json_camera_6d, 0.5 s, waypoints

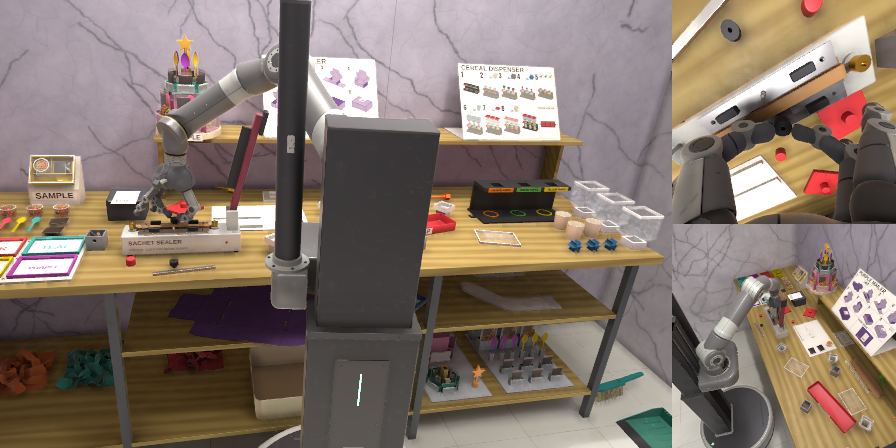R -486 -19 1584, -15 90 42, -93 -27 24, 20, tips 0 -23 158, 30 108 170, 0 19 161, -30 94 176. Base. Camera 739, 7 -91 -40
{"arm": {"position": [-0.486, -0.019, 1.584], "rotation": [-0.332, 0.355, -0.874, -0.932, -0.268, 0.245], "gripper": 0.020, "thumb": [0.000, -0.023, 0.158], "index": [0.030, 0.108, 0.170], "middle": [0.000, 0.019, 0.161], "ring": [-0.030, 0.094, 0.176]}, "base": [0.000, 0.000, 0.000]}

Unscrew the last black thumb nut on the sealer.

{"arm": {"position": [-0.485, -0.019, 1.585], "rotation": [-0.969, 0.034, -0.245, -0.232, -0.478, 0.847], "gripper": 0.024, "thumb": [0.000, -0.025, 0.158], "index": [0.030, 0.121, 0.160], "middle": [0.000, 0.022, 0.160], "ring": [-0.030, 0.117, 0.162]}, "base": [0.000, 0.000, 0.001]}
